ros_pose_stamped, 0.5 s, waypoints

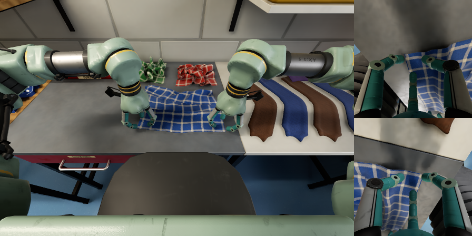R 391 -169 809, 0 0 -100, -95 30 0, 44, tips 0 -30 147, 26 15 147, -26 15 147. L 400 132 809, 0 0 -100, 98 19 0, 43, tips 0 30 147, 26 -15 147, -26 -14 147. Base. Head 0 52. Camera 101 0 1207, 62 0 -79, 0 -100 0
right_pose: {position: {x: 0.3911, y: -0.1690, z: 0.8093}, orientation: {x: 0.590, y: -0.807, z: 0.000, w: 0.000}}
right_gripper: {position: 0.0437}
right_thumb: {thumb_x: 0.0000, thumb_y: -0.0298, thumb_z: 0.1466}
right_index: {index_x: 0.0260, index_y: 0.0148, index_z: 0.1467}
right_middle: {middle_x: -0.0257, middle_y: 0.0150, middle_z: 0.1467}
left_pose: {position: {x: 0.3999, y: 0.1315, z: 0.8089}, orientation: {x: -0.637, y: -0.771, z: 0.001, w: 0.001}}
left_gripper: {position: 0.0432}
left_thumb: {thumb_x: 0.0000, thumb_y: 0.0298, thumb_z: 0.1466}
left_index: {index_x: 0.0258, index_y: -0.0148, index_z: 0.1467}
left_middle: {middle_x: -0.0255, middle_y: -0.0145, middle_z: 0.1468}
base: {forward: 0.0000, left: 0.0000, turn_left: 0.000}
head: {pan: -0.001, tilt: 0.899}

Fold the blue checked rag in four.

right_pose: {position: {x: 0.3891, y: -0.1687, z: 0.7956}, orientation: {x: 0.591, y: -0.807, z: 0.000, w: 0.000}}
right_thumb: {thumb_x: 0.0000, thumb_y: -0.0291, thumb_z: 0.1465}
right_index: {index_x: 0.0262, index_y: 0.0147, index_z: 0.1466}
right_middle: {middle_x: -0.0258, middle_y: 0.0152, middle_z: 0.1466}
left_pose: {position: {x: 0.3977, y: 0.1310, z: 0.7951}, orientation: {x: -0.637, y: -0.771, z: 0.001, w: 0.001}}
left_gripper: {position: 0.0430}
left_thumb: {thumb_x: 0.0000, thumb_y: 0.0290, thumb_z: 0.1465}
left_index: {index_x: 0.0257, index_y: -0.0146, index_z: 0.1466}
left_middle: {middle_x: -0.0249, middle_y: -0.0147, middle_z: 0.1467}
